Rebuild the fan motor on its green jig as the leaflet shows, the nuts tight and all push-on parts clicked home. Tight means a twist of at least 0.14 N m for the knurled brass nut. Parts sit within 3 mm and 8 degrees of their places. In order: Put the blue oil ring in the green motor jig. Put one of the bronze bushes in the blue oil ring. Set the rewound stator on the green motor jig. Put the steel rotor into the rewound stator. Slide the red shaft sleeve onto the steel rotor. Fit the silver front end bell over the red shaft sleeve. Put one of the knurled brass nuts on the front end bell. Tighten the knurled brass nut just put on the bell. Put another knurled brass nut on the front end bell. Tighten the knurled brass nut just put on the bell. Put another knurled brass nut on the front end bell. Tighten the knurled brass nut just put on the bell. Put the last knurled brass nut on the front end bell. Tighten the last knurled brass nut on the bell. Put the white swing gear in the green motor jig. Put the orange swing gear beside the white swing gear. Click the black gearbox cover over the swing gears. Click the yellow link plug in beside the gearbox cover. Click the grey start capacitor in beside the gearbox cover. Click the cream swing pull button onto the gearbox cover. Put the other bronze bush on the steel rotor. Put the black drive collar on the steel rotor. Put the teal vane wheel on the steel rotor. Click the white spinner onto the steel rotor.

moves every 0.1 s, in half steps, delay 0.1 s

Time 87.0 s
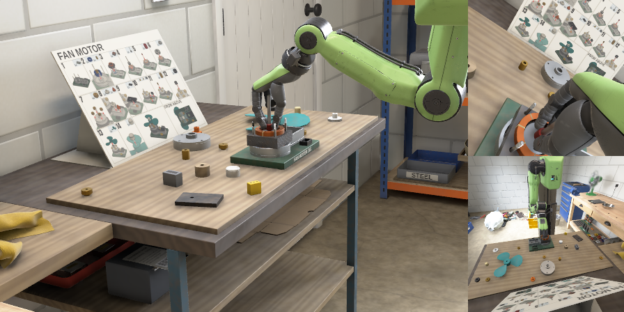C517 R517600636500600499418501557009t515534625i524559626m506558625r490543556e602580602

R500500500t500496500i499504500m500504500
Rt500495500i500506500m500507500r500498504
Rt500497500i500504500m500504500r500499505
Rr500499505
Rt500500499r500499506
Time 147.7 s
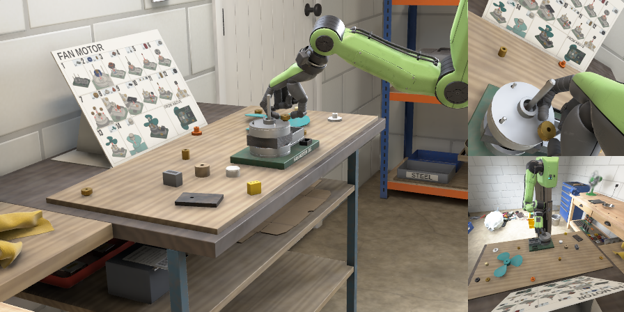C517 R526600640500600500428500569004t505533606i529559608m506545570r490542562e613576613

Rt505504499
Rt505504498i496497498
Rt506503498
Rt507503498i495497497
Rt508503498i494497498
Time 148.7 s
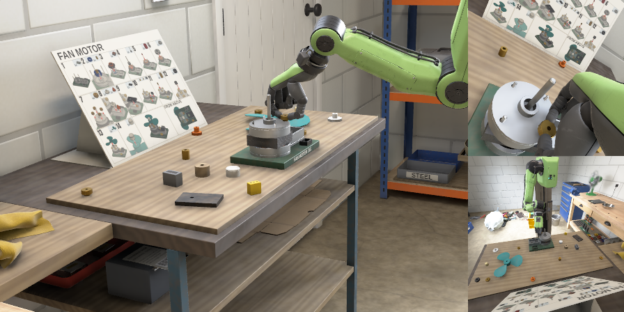C517 R526600640500600500428500569008t518531607i518563609m506545570r490542562e614576613

Rt502497500i500504500
Rt499498500
Rt494499500i505501500
Rt489501500i510498500
Rt487502500i512496500
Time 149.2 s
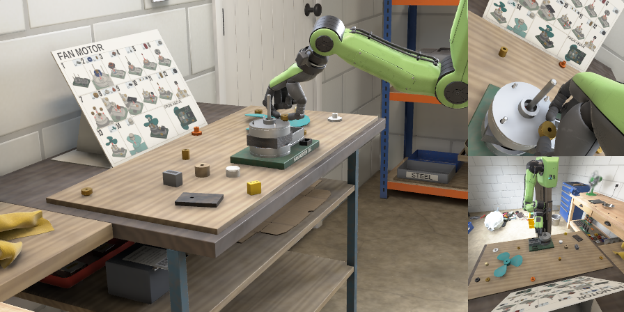C517 R526600639500600500428500569012t513528607i523566608m506545570r490542562e613576613

Rt491504500i508495500
Rt497505499i501494499
Rt503507499i497493499
Rt505507498i496493498
Rt505505499i497496499
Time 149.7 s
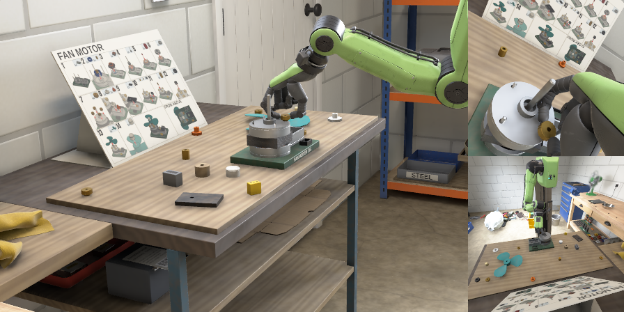C517 R526600640500600500428500569003t506534606i528558608m506545570r490542562e613576613

Ri497497498
Rt506503499i496497498
Rt507503498i495497498
Rt508503498i495497498
Rt509503498i495496498
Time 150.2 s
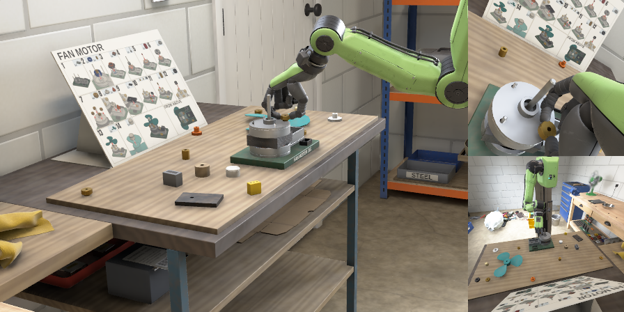C517 R526600639500600500428500569005t510533607i524562609m506545570r490542562e614576613

Rt508503497i495495497
Rt507504497
Rt506504497
Rt503498499i499501499
Rt502497499i499504500
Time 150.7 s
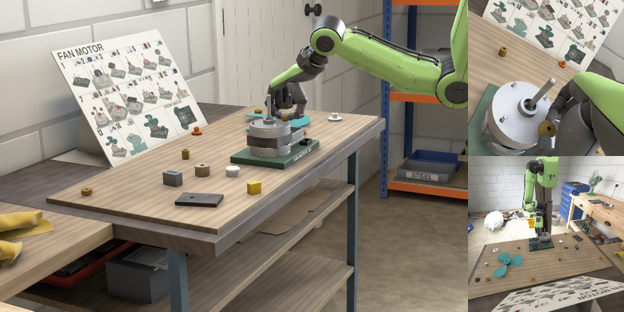C517 R526600640500600500428500569008t518531607i518563608m506545570r490542562e614576613

hold
Rt497498500i503503500
R500500500t491500500i508500500
Rt487502500i512497499
Rt488503500i510495500
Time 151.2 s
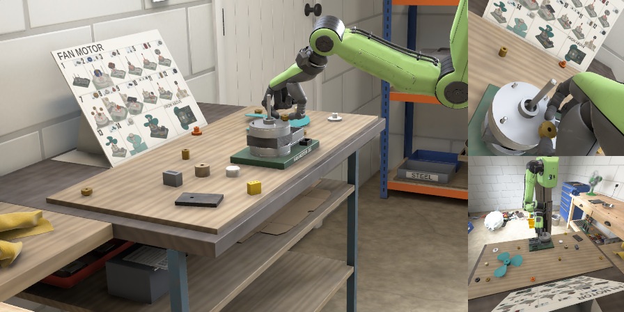C517 R526600640500600500428500569012t510529606i526566608m506545570r490542562e613576613

Rt495504500i504494499
Rt501506499i498493499
Rt505508499i496493499
Rt505506499i496495499
Rt505504499
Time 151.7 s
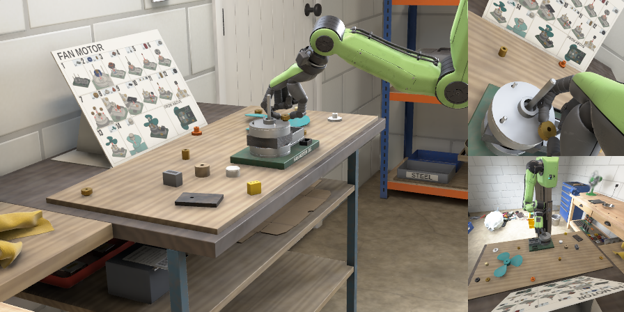C517 R526600639500600500428500569003t506534606i528559608m506545570r490542562e614576613

Rt506503498i497497498
Rt506503498i496497498
Rt507503498i495497498
Rt508503498i494496498
Rt508503498i494496498
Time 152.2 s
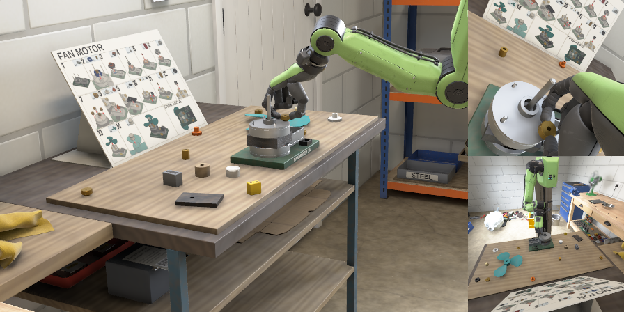C517 R526600639500600500428500569006t511533607i523563609m506545570r490542562e614576613

Rt508503497
hold
Rt503499499i499499499
Rt502498499i499502499
Rt501497500i499504500
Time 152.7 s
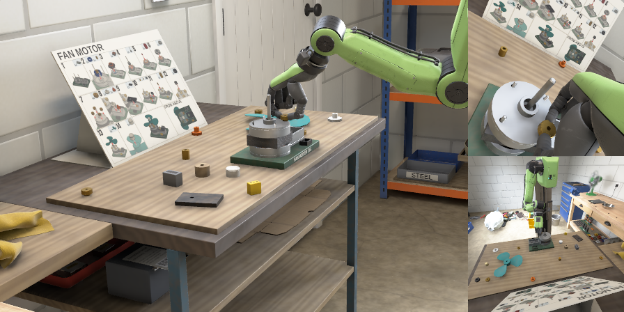C517 R526600640500600500428500569008t518531607i518563609m506545570r490542562e614576613

Rt499498500i501503500
Rt493499500i506501500
Rt488501500i510498500
Rt487502500i511496500
Rt493504500i507495500
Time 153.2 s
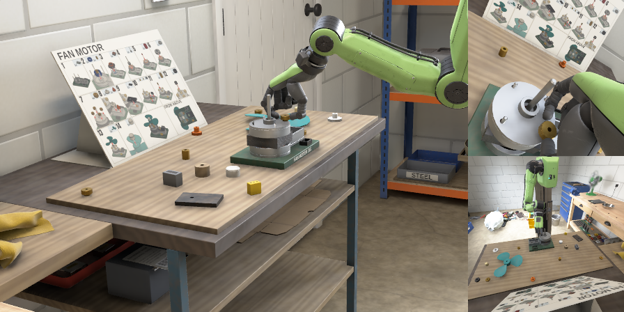C517 R526600639500600500428500569010t507529607i527565609m506545570r490542562e613576613

Rt499505499i501494499
Rt504507499i497493498
Rt505507499i496493498
Rt505505499i497496499
Rt505504499
Rt506503498i496497498
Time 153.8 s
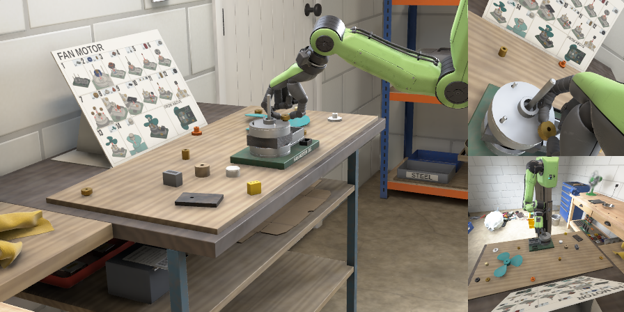C517 R526600640500600500428500569003t507534607i528559608m506545570r490542562e614576613

Rt507503498i495497498
Rt508503498i494497498
Rt508503498i494496498
Rt508503497i495495497
Rt507504497
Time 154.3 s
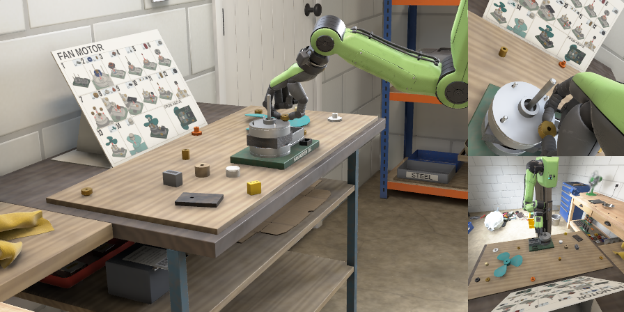C517 R526600639500600500428500569006t513532607i521563609m506545570r490542562e614576613

hold
Rt503498499i500501499
Rt502497499i499504500
Rt501497500
Rt496499500i504502500
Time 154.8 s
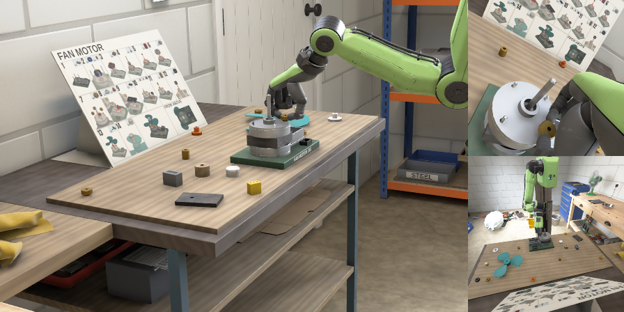C517 R526600639500600500428500569010t519529606i518565608m506545570r490542562e614576613

Rt490501500i509499500
Rt486502500i512496500
Rt490503500i509495500
Rt496504500i503495499
Rt502507499i498494498
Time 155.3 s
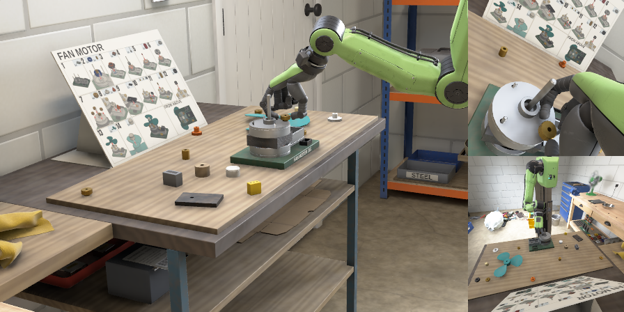C517 R526600640500600500428500569009t506530606i529563608m506545570r490542562e613576613

Rt505508498i496493498
Rt505505499
Rt505504499i497496499
Rt506503499i496497499
Rt507503498i495497498
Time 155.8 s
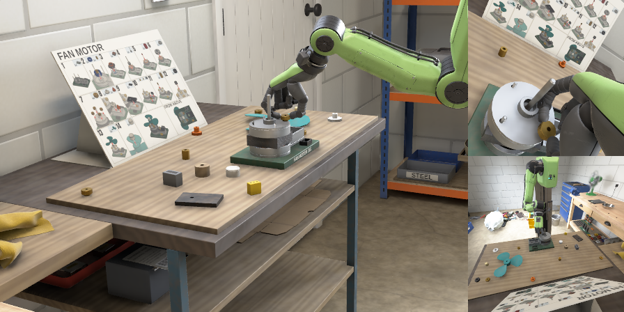C517 R526600640500600500428500569003t507534607i528559608m506545570r490542562e614576613

R500502500t508503498i495497498
Rt508503497i494496497
Rt508503497
Rt507504497i496495497
Ri498494498
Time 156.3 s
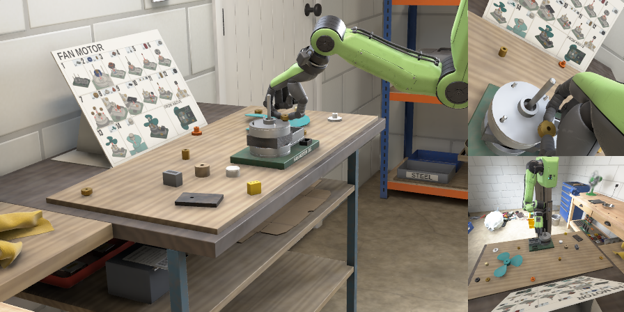C517 R526600639500600500428500569007t515532607i520563609m506545570r490542562e614576613

Rt503499500i499500500
Rt502497499i500503500
Ri499504500
Rt498498500i502503500
Rt492500500i507500500
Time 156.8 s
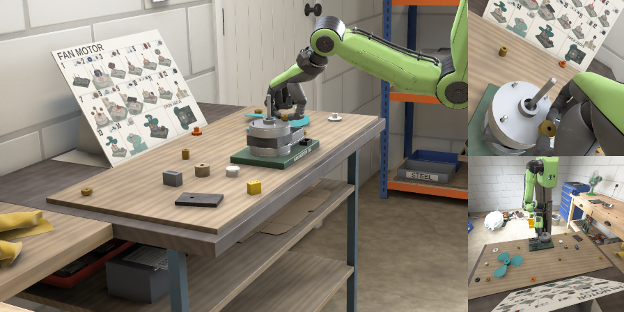C517 R526600639500600500428500569012t519529606i517566608m506545570r490542562e614576613

Rt487501501i511497500
Rt487503500i510495500
Rt493504500i505495500
Rt500506499i500494499
Rt505507499i497493498
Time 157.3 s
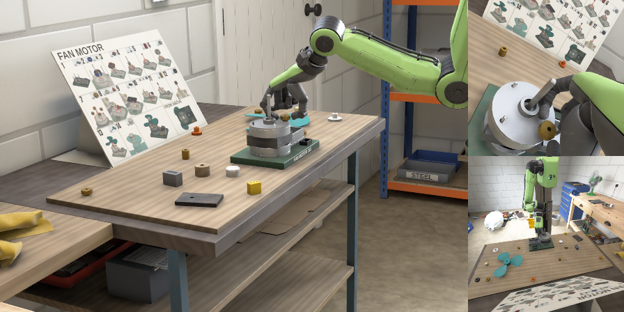C517 R526600640500600500428500569007t504532607i529562608m506545570r490542562e614576613

Rt506506499i496494498
Rt505504499
Rt505503498i496496498
Rt506503498i496497498
Rt507503498i495497498
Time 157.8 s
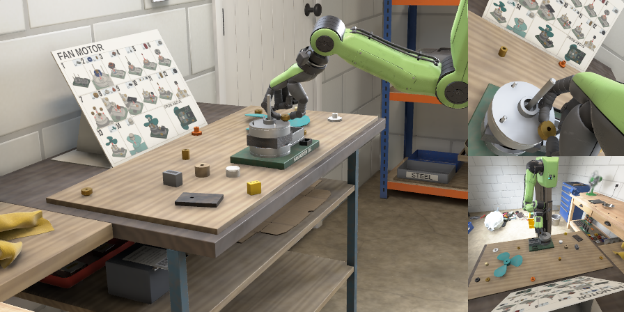C517 R526600640500600500428500569003t507534607i527559608m506545570r490542562e614576613

Rt508503498i495497498
Rt509503498i495496498
Ri496495497
Rt507504497
Rt504499499i498499499
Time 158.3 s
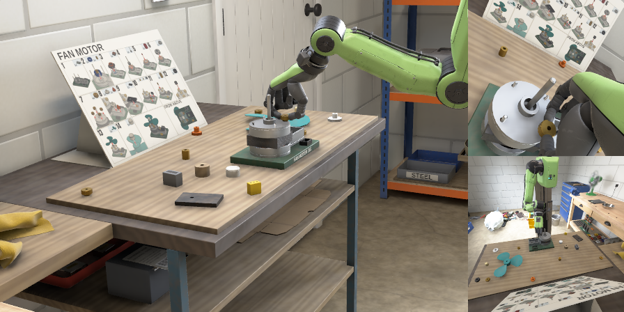C517 R526600639500600500428500569007t515532607i519563609m506545570r490542562e614576613

Rt504498499i499502500
Rt503497500i499504500
Rt500498500i500503500
Rt494499500i505501500
Rt488501500i510498500
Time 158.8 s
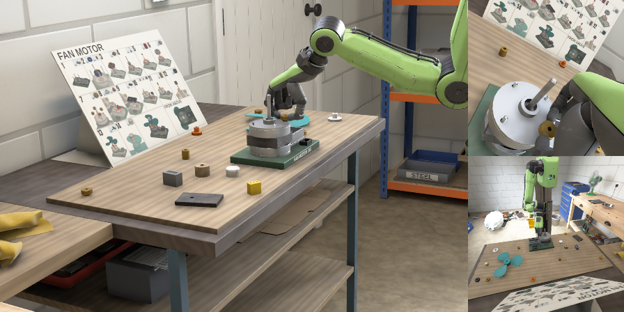C517 R526600639500600500428500569012t519528607i517567609m506545570r490542562e614576613

Rt487502500i512496500
Rt491503499i508495499
Rt498505499i502494499
Rt503507499i497493498
Rt505508499i496493498
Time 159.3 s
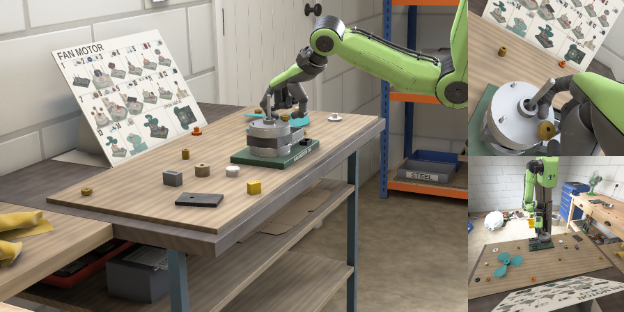C517 R526600640500600500428500569005t506532606i530560608m506545570r490542562e614576613

Rt505505500
Rt505503499i496496499
Rt506503499i496497499
Rt507502498i495497498
Rt508503498i495497498
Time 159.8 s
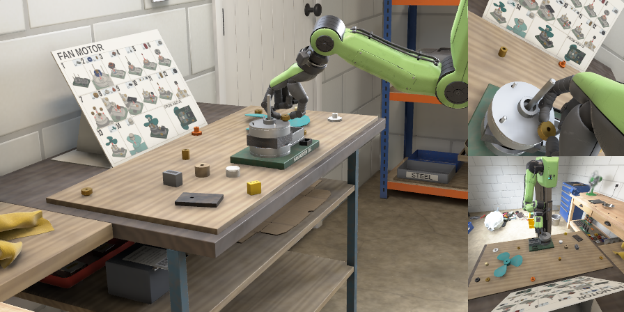C517 R526600639500600500428500569003t508534607i527560608m506545570r490542562e614576613

Rt508503498i494496498
Rt508503497i495495497
Rt507504497i496495497
hold
Rt503498500i499500500
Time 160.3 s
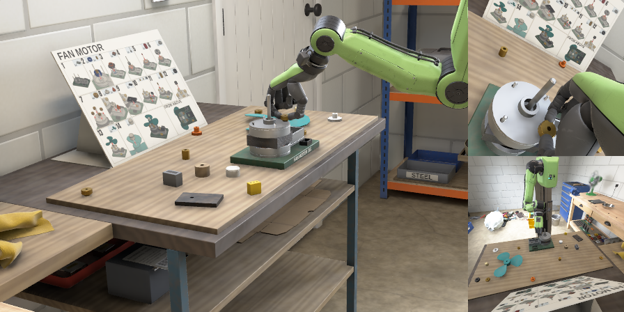C517 R526600639500600500428500569007t517532607i518563608m506545570r490542562e614576613

Rt502497499i499504500
hold
Rt497498500i503503500
Rt491500500i508499500
R500500500t487502501i512496500
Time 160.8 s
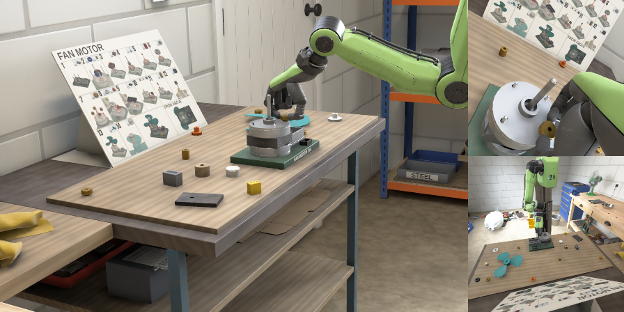C517 R526600639500600500428500569012t518528606i518567608m506545570r490542562e614576613

Rt488503500i510495500
Rt494504500i504495499
Rt501506499i499494499
Rt505508498i496493498
Rt506505499i496494499
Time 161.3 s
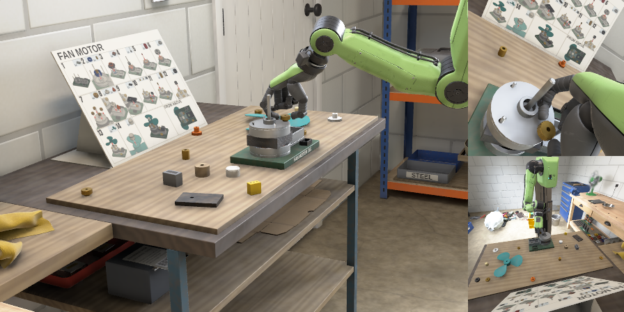C517 R526600640500600500428500569003t506534606i529559608m506545570r490542562e614576613

hold
Rt506503499i496496498
Rt507503499i496497498
Rt508503498i495497498
Rt509503497i495496497
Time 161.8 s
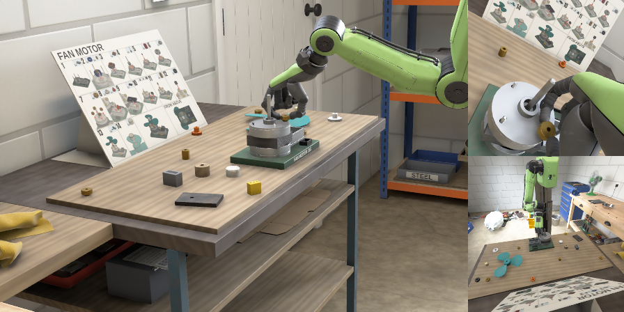C517 R526600639500600500428500569004t508533607i525561609m506545570r490542562e614576613

Rt509503497i495496497
Rt508503497i496495497
hold
Rt503498500i499499500
Rt502498500i499502500
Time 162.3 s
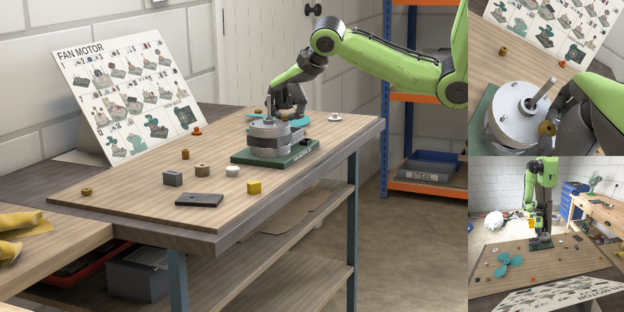C517 R526600639500600500428500569007t517531607i518563608m506545570r490542562e614576613

Rt502497500i499504500
Rt499498499i501503499
Rt493499499i506501499
Rt488501500i511498500
Rt487503500i511496500
